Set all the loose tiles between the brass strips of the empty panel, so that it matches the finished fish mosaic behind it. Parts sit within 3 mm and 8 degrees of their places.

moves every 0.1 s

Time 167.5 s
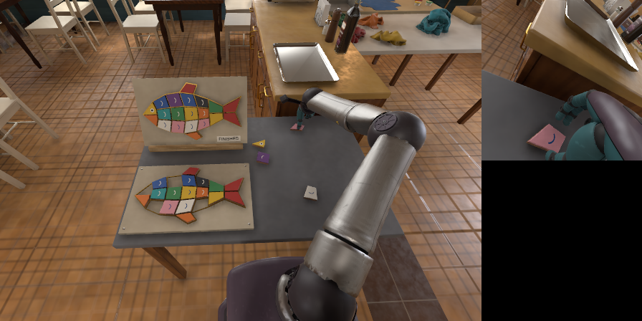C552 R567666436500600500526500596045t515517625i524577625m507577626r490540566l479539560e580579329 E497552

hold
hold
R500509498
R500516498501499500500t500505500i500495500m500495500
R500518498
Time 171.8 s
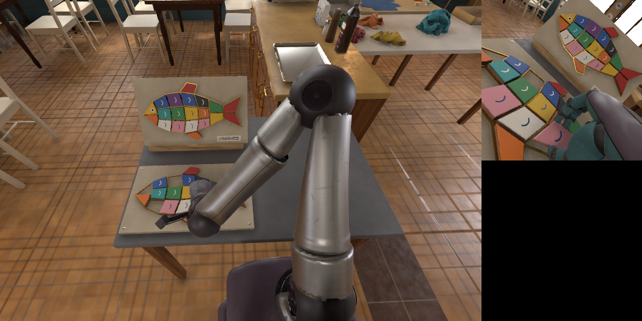C552 R466662335495598521475479595031t515523624i524570626m506569625r490543556l478542551e532551321 E497552

hold
hold
R502500500
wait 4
R501503499
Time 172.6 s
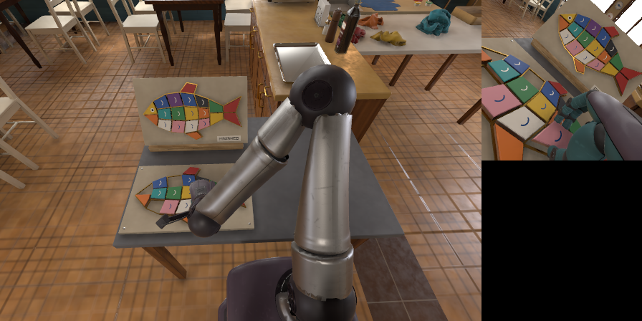C552 R466662336495598520475479595031t515523624i524570626m506569625r490543556l478542551e532551322 E497552

R501506499500501502500
R501509500t502514497i498493498
R501509500t502510498i499494499m500496499
R501507500t501504500i500498500m500498500
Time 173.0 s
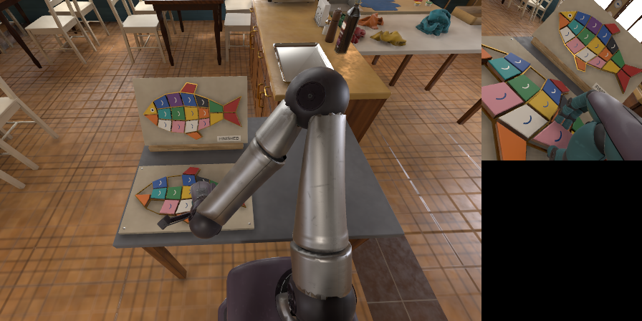C552 R466665336493598520477479595031t515523624i523570625m506569625r490543556l478542551e531554324 E497552

R501504499t500499500i501501500m500501500
Rt499497500i500503500m500503500
R501498499t499495500i500505500m500505500
R501493499i500505500m500505500r500498504l500499502
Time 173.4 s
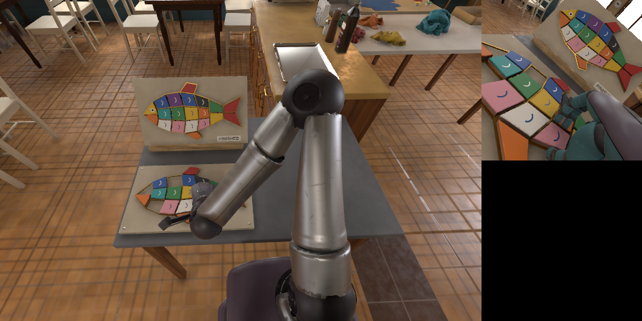C552 R466666336493598520477479595036t515520625i524572626m506571626r490543556l478542551e530555325 E497552

R502487499500501500500t500496500i500504500m500505500r500499504l501498505
R510481500500505500500t500496500i500504500m500505500r500498507l500499504
R520479502499512500500
R536485504498521499500r500501503l500500502e515484483
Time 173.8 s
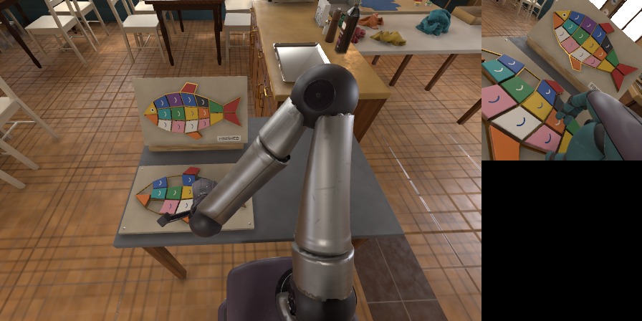C552 R467662336494598521479479596048t515515625i524578626m506578626r490541562l478540556e533549320 E497552

R548492505497529500500r500500502e515488487
R559498507496535500500r500500502l501500502e516492490
R565499508496539500500e518491489
R568499509496541500500r500500501e520492488
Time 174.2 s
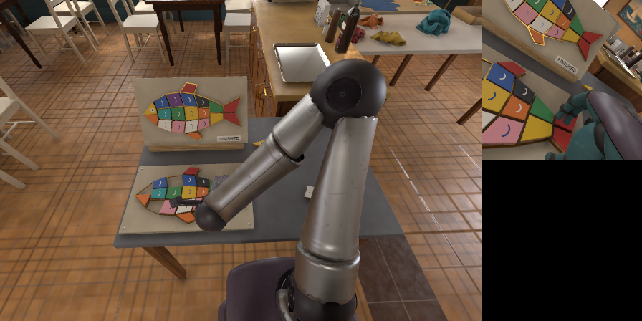C552 R487659339501599517518483597050t515514625i524579626m506579626r490541565l478540558e539546315 E497552

R570499509496542501500l500499501e523492487
R570499509496542501500e525493486
R570499509496542502500e526493485
R570499508497542502500l501500501e527495485
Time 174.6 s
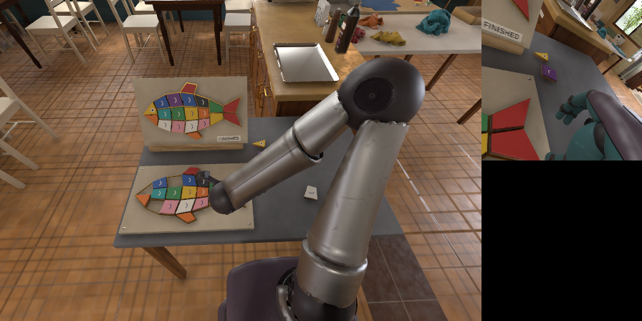C552 R510659342506599510562488577050t515514625i524579626m506579626r490541566l478539559e547543311 E497552

R571499508497542503500
R571499508497542503500
R570499509498542503500
R570499509498542503500
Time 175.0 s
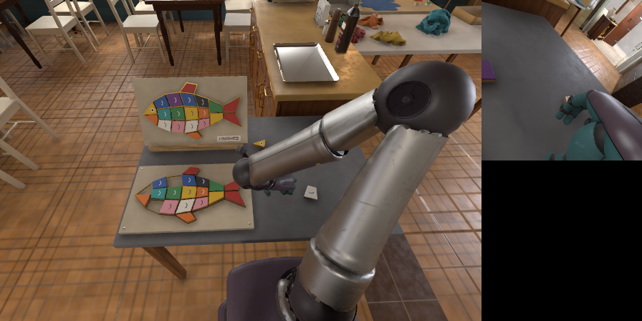C552 R534659345506600503592494538050t515514625i524579626m506579626r490541566l479539560e557541305 E497552

R569501508499541504500
R566506507499539504500
R559513506500535503500e529513505
R546517505500527502500
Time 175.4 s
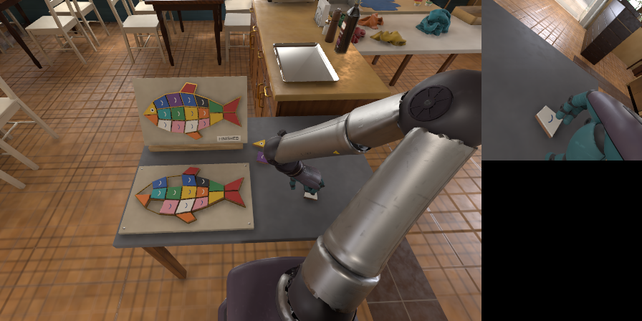C552 R556661348502600500600498492050t515514625i524579626m506579626r490541566l479539560e565543303 E497552

R533518503500519501500
R518512501501510501500
hold
hold
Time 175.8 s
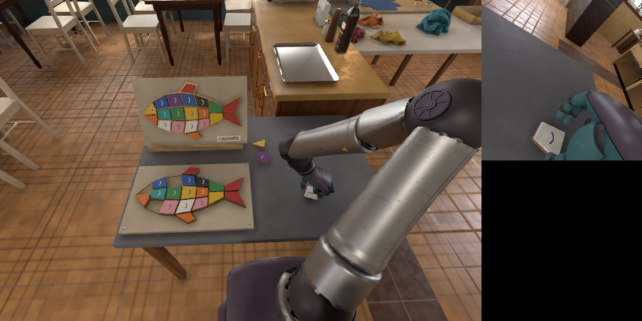C552 R564665348500600500597500475050t515514625i524579626m506579626r490541566l479539560e571547306 E497552

R500500499
hold
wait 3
R499500499
hold
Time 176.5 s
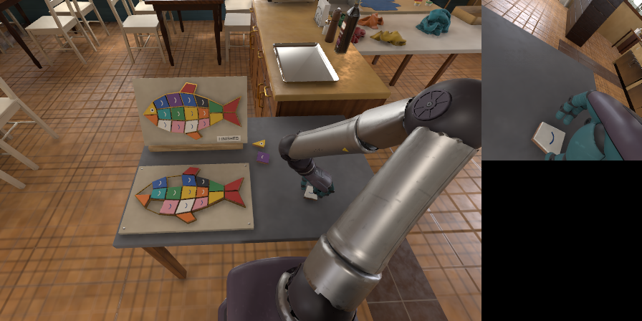C552 R565666348500600501597500475050t515514625i524579626m506579626r490541566l479539560e571547306 E497552

hold
hold
R500508499499501500500
R500515500t500505500i500494500m500494500
R500516500
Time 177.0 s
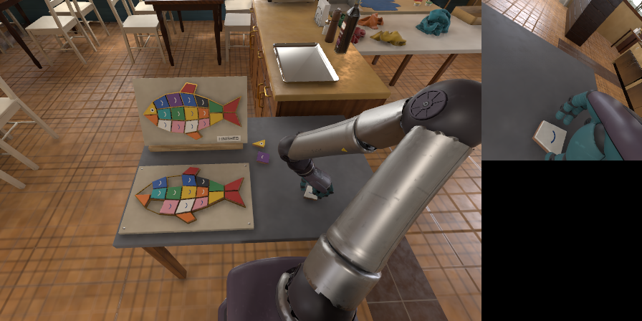C552 R564668348500600500597500474048t515515625i524578626m506578626r490541566l479539560e571549308 E497552

R500511500t500506500i500494500m500494500
Rt500505500i500494500m500494500
Rt500505500i500494500m500500499
Rt500500499i500493499
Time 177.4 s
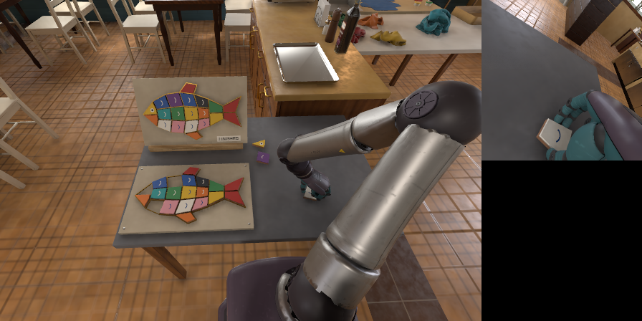C552 R564671349500600500597500474037t515519625i524570626m506572626r490541566l479539560e572551310 E497552

Rt500505499i499497499m500496499
Rt501510498i499496499m500494499r500500498l500500498
R500499499t502516497i499495499m500492499r500500497
R500493499t502516497i499494498l501500497
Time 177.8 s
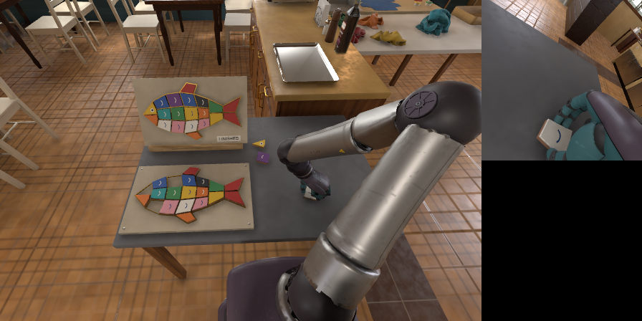C552 R564671349500600500597500474035t515520624i524569626m507571625r490541564l479539558e572551310 E497552

R498487499500499500500r500500497
R490480498500496499500i499493498r500500497l501501498
R478476497500492499500m499493498l500500498
R460474495500487498500r500500497l500500498
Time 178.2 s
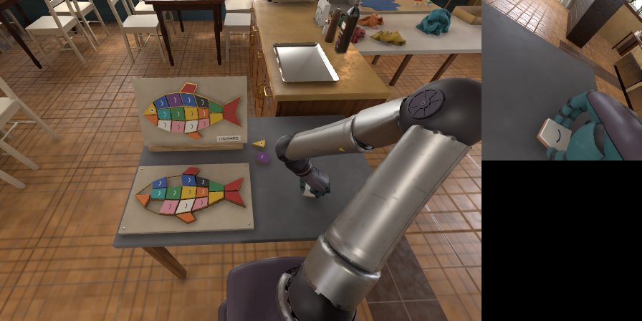C552 R563667348500600500597499477035t515520624i524569625m507571626r490541561l479540556e569547307 E497552

R445474493500482498500
R432482492500478498500t501514497r500501497l500501498
R426490491500475497500e470500517
R422497491500474497500
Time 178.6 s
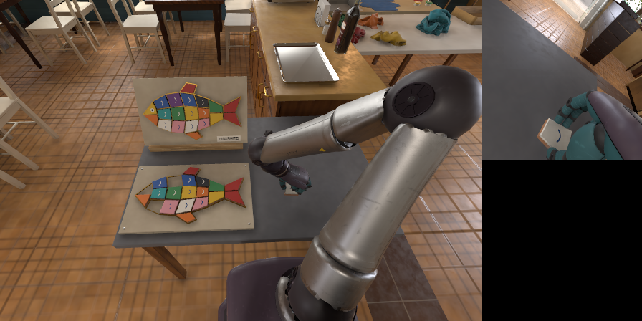C552 R541659346504600501600496502035t515521624i524569625m506571626r490541558l478540553e559544307 E497552

R422499491500474497500m500492497r500501498l500501498
R422500491500474497500
R422500490501474498500
R422500490501473498500
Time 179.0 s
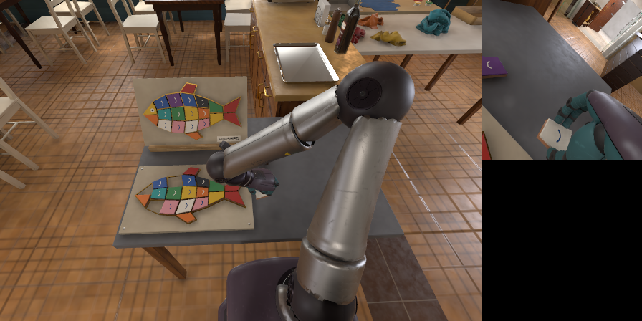C552 R514659343507600502594492532035t515520624i524569625m506571625r490542556l478541551e546548317 E497552

R422499490501473498500
R423500490501474498500e451519519
R423500490502474498500e450520516
R423500490502474498500e449521512
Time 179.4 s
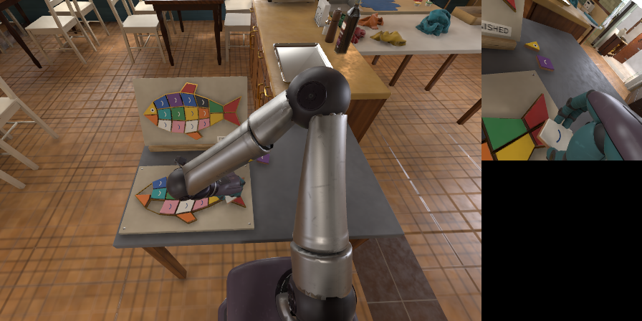C552 R491659341509599505582490557035t515520624i524569625m506571625r490542556l478541551e529554324 E497552

R423499490503473499500
R423499490503474499500t500514498i499494499r499501500
R423499490503474499500
R423499491503474499500
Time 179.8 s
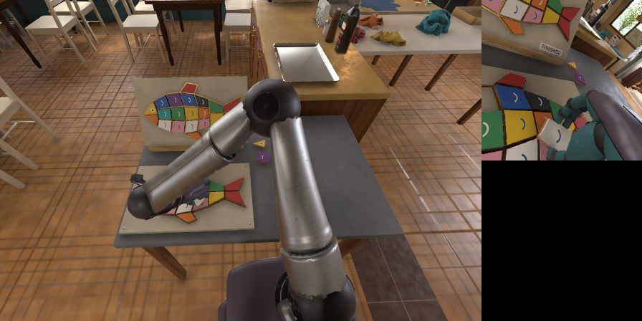C552 R464659338509599511560486579035t515520624i524569625m506571625r490542556l478541551e511560325 E497552

R424500491503474499500
R429500491503475500500
R436500492503477500500
R451504494502482501500
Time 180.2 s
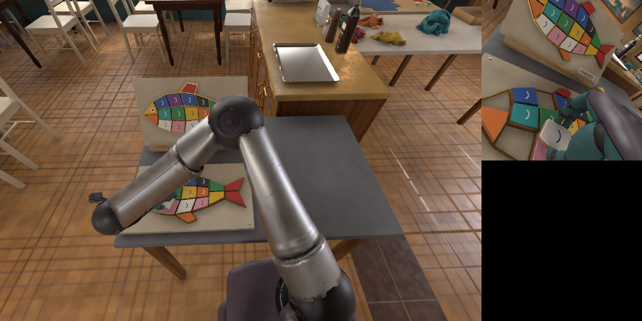C552 R435659334506598517531482593035t515520625i523569625m506571625r489543556l478541551e497566322 E497552

R466509496502488501500e481516499
R482509498501493501500
hold
hold
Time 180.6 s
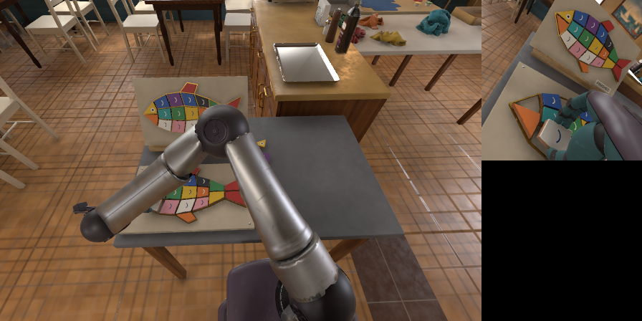C552 R426662334504598519520481596035t515520625i523569625m506571625r489543556l478541551e492570322 E497552

hold
hold
hold
R502499499
hold
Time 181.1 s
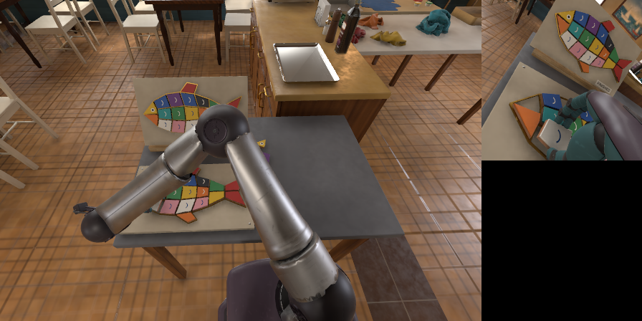C552 R426662334503598519520481596035t515520625i523569625m506571625r489543556l478541551e492570322 E497552

hold
Rt499515497i500495499
hold
hold
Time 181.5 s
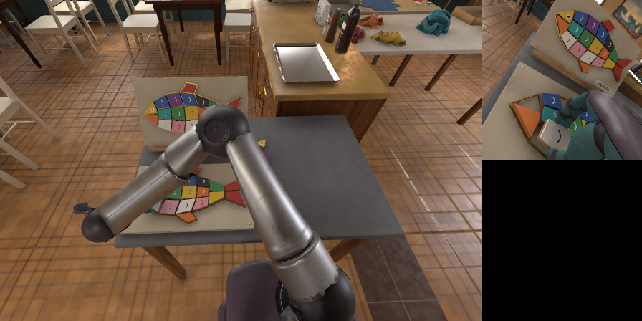C552 R426662334503598519520481596035t513520625i524569625m506571625r489543556l478541551e493570322 E497552

R501504501
R501508501500500499500
R501511501t502514497
R501510500t501511498i500496499m500494498
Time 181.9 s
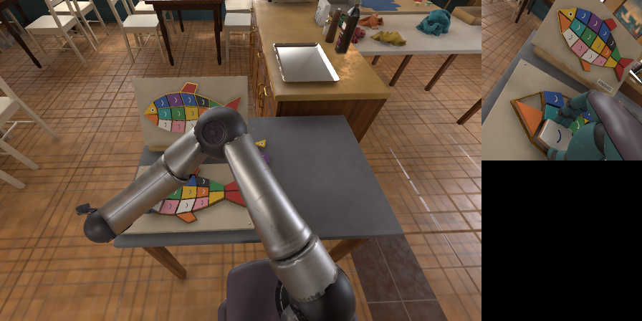C552 R426664334504598519520481596035t514520624i524569625m506571625r489543556l478541551e492571322 E497552

R501507500t500504500i500499500m500498500
R501505500t499499500i500501500m500501500
R501502499t499497500i500503500m500503500
R501499499t499495500i500505500m500505500
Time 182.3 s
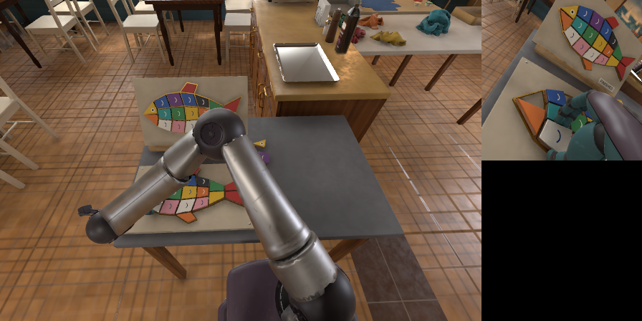C552 R426666334504598519520481596040t513518625i524571625m506574625r489543556l478541551e491572323 E497552

R501493499t501495500i500509500m500506500r500499502l500500503
R502486500t501497500i499509500r500498506l500499503
R507480503500505500500t501494500i499509500m500507500r500500505l501498506
R514479507500512500500t501495500r500500503l501499503
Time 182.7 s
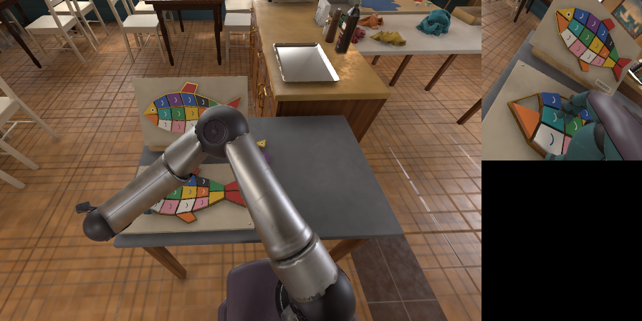C552 R427662335505598519522481596055t514512625i523582626m506581625r490542561l478540556e492570322 E497552

R524484513499522500500i500503500r500500502l500500503
R532492518498530501500r500500502l500500502
R539497523498536501500r500500502
R544499525498540501500r500500502l501500501
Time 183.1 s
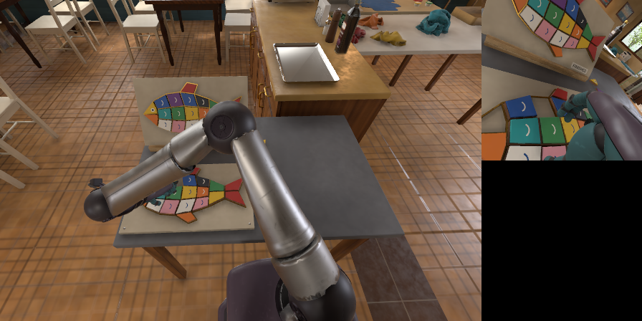C552 R438659341510599514554483582060t515509625i523584626m506584625r490541564l478540558e495569324 E497552

R546499526498541501500l501500501e513502510
R547499526498542502500e514499508
R546498526499542502500r500499501e516499509
R546498526499543502500l500499501e519501511
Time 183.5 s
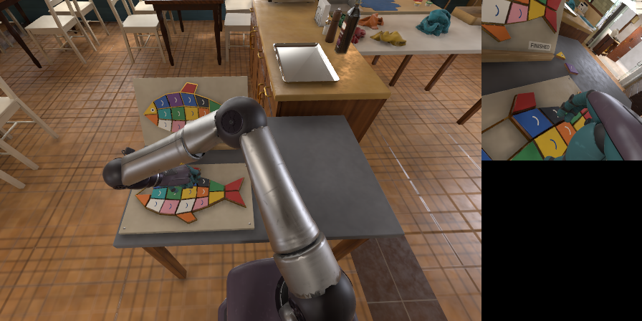C552 R452659349512599507584486552060t515509625i523584626m506584625r490541565l479540559e501569327 E497552

R547499527499542502500e518499509
R547500527499542502500e520499509
R547499527500542502500
R547499526500542503500
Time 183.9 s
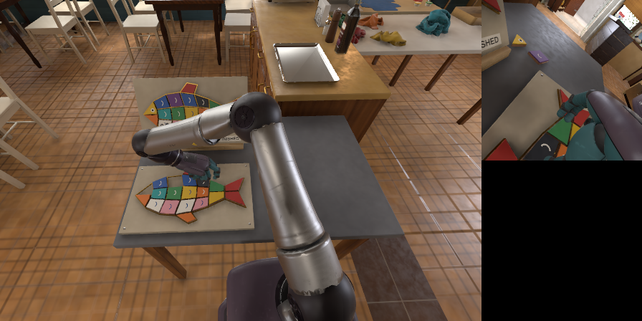C552 R470659359511599500599489498060t515509625i523584626m506584625r490540566l478539560e508569330 E497552

R547499526500542503500
R548499526501542503500
R548499525501542502500
R547499525501542502500
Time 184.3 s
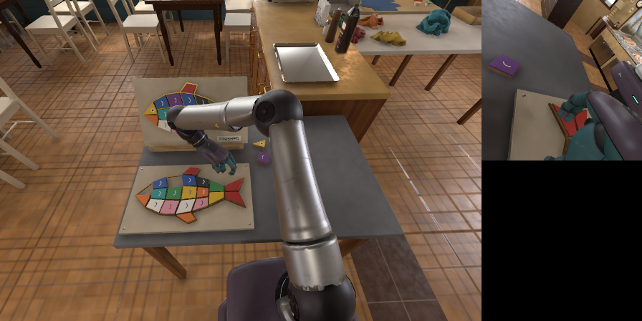C552 R483659367507600496589492456060t515509625i523584626m506584625r490540566l478539560e519571335 E497552

R548499525501542502500
R547499526502542502500e540512511
R548499526502542502500
R547499525503542501500
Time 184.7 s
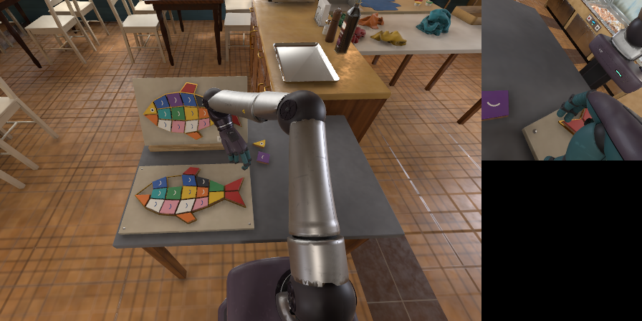C552 R501659377502600496552495415060t515509625i523584626m506584625r490540566l478539560e532574339 E497552

R547499525503542501500
R546501524503541501500e540512505
R544506523503539501500e545519505
R540513521502535501500e546526505
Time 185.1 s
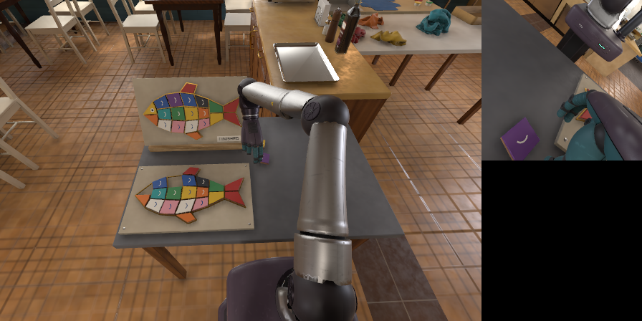C552 R516660386500600499506499400060t515509625i523584626m506584625r490540566l478539560e546578341 E497552

R532518516502528500500e539528505
R522518511501520500500e529525504
R512512505e517517502
R505505502501504500500
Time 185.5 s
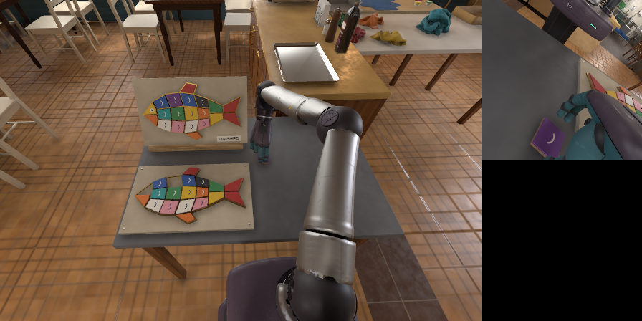C552 R523666390500600499483499401060t515509625i523584626m506584625r490540566l478539560e557586342 E497552

hold
hold
R500500499500500500500
hold
R500504499
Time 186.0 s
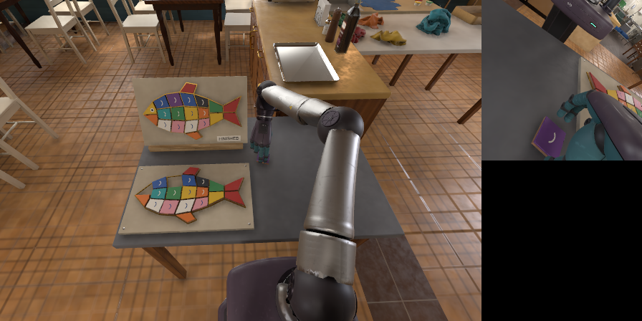C552 R523666390500600500483500401060t515509625i523584626m506584625r490540566l478539560e558587342 E497552

R501512498
R501517498t500504500i500495500m500495500
R501515499
Rt500504500i500495500m500495500
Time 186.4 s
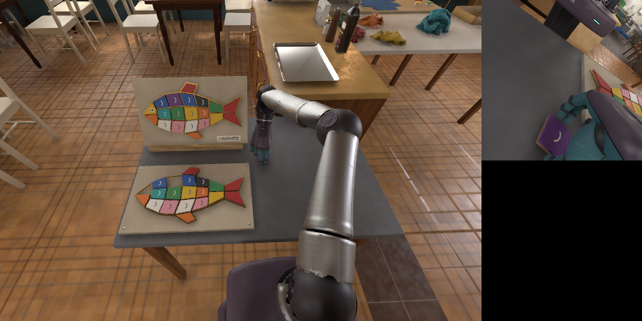C552 R523670390500600500483500401053t515512625i523580626m506580625r490540566l478539560e558589343 E497552

R500502499t500504500i500495500m500495500
Rt500504500i500495500m500495500
Rt500504500i500495500m500495500
Rt500499500i500500499m500495500
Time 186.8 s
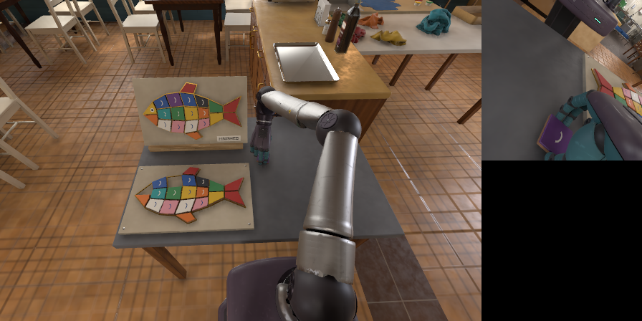C552 R523671390500600500483500401046t515514625i524576626m506574626r490540566l478539560e558589343 E497552

Rt500503499i500498499m500499499
R500496500t501509499i500496500m500497499r500500499l501501498
R500490499t501515498i500494500m500496498r500500497
R498482498501497500500i499493499m500494498l501500497
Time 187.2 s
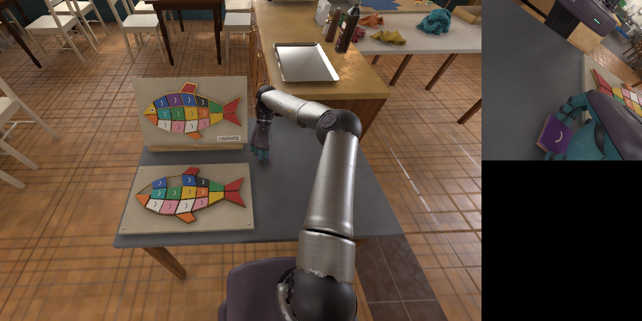C552 R523669390500600500483500401045t515515624i524576626m506574625r490540564l479539558e558589343 E497552

R494477494501492500500t501514498i499492499m500493498r500500497l501500497
R488474491501483500500r500500497
R481474486501475500500l500500498
R475478483501467500500r500501497l500500498
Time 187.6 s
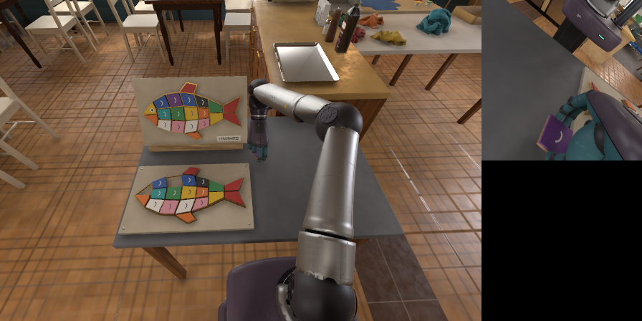C552 R519661387500600501504501400044t515515624i524575626m507574625r490540561l479539555e555583341 E497552

R471487480501462500500
R469494479501459500500r500501497l500501498
R469498480502458500500
R468499481502458500500
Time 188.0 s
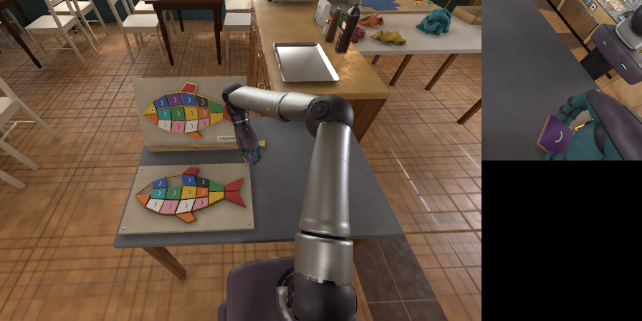C552 R509659381499600502544503410044t515515624i524575626m507574625r490541558l478540553e548578340 E497552

R468499481502458501500r500501498l500501499
R468499482501458501500
R468499483501458501500
R468499484501458501500
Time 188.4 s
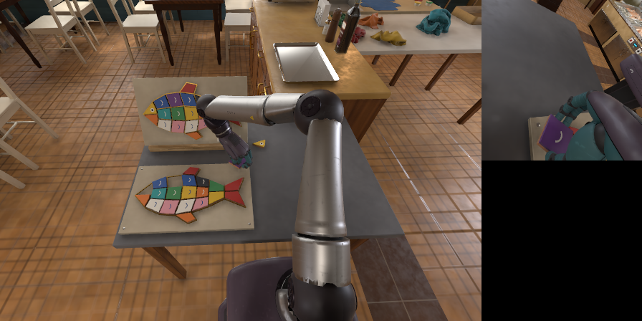C552 R497659375496600503585505448044t515515624i524575626m507574625r490542556l478541552e541573339 E497552

R468499484501459501500
R467499485501459502500
R467499485501458502500
R467499487501458502500
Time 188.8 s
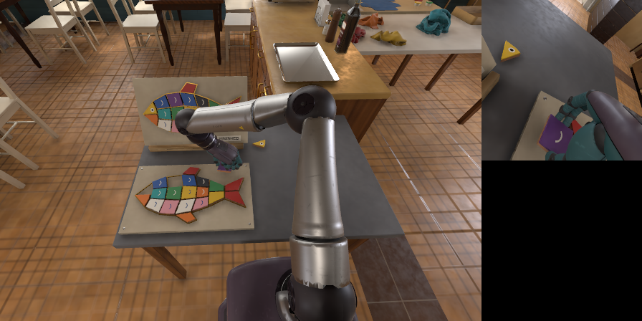C552 R485659370493600501600507496044t515515624i524575626m507574625r490542556l478541552e535570337 E497552

R467499487500458502500
R467499488500459502500
R466499488500458502500
R465499489500458502500
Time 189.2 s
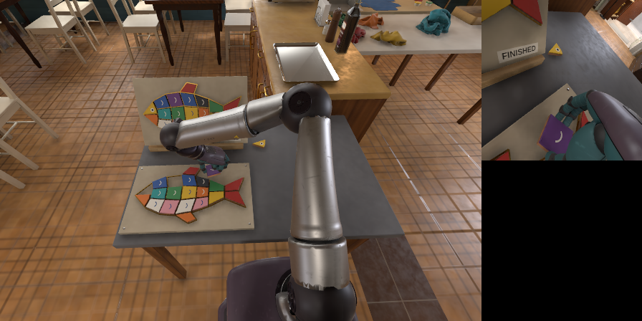C552 R473659366491600497589509544044t515515624i524575626m507574625r490542556l478541552e532568335 E497552

R465499490500458502500
R465499491499458502500
R465499492499458502500
R464499492499458501500
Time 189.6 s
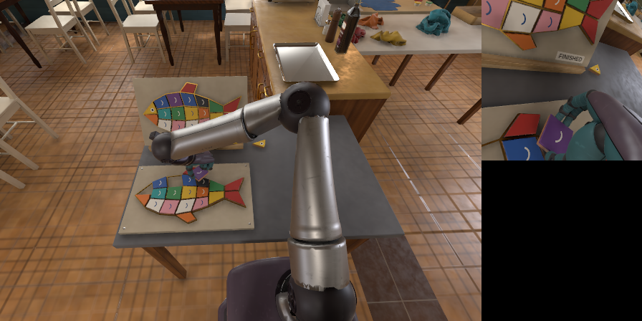C552 R461659363493599491557511581044t515515624i524575626m507574625r490542556l478541552e531567335 E497552

R464499493499458501500
R464499493499459501500e502508506
R464499494498459501500
R465499495498460501500
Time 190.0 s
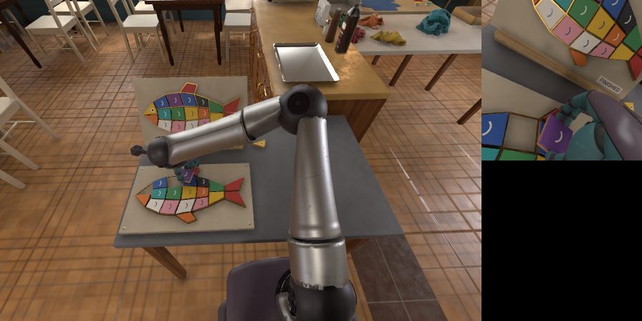C552 R448659360498599487511513598044t515515624i524575626m507574625r490542556l478541552e531569336 E497552

R467499496499462501500
R472502497499468501500
R480507498499477501500
R488510498499486501500
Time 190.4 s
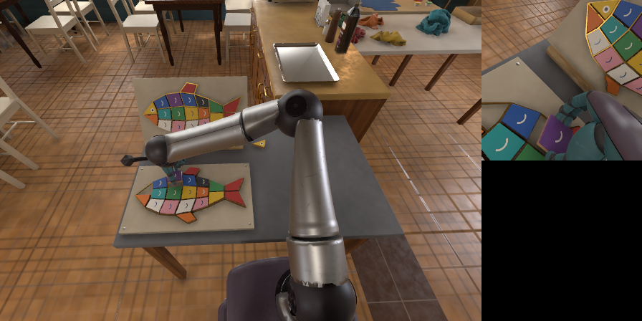C552 R439661360503599485476515596044t515515624i524575626m507574625r490542556l478541552e530573339 E497552

hold
hold
hold
hold
R501503501500502502500
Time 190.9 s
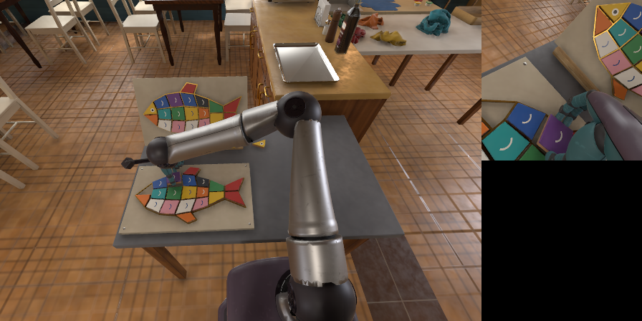C552 R438662359502599485472515595044t515515624i524575626m507574625r490542556l478541552e530575339 E497552

R501507502500503503500
R501510501500503503500
R501509500t501511499i500494499m499495499r500501500l500501499
R501507499t500504500i500498500m500498500l500501500
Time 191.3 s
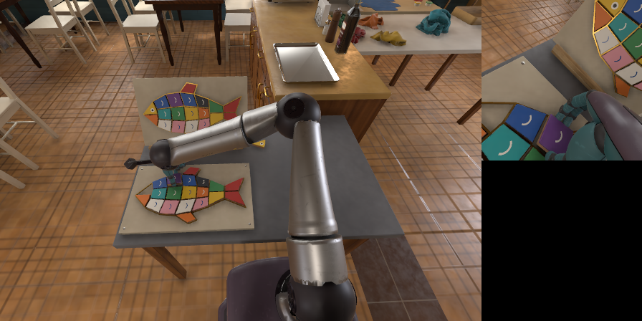C552 R438665360499599485475514596044t515515624i524575626m507574625r490542556l478541552e530576340 E497552

R501504499t500499500i500501500m500501500r500499500l500500501
Rt500497500i500503500m500503500r500499500l500499501
R501498499t500495500i500505500m500505500
R501492499t500495500i500506500m500507500r500499502l500500501
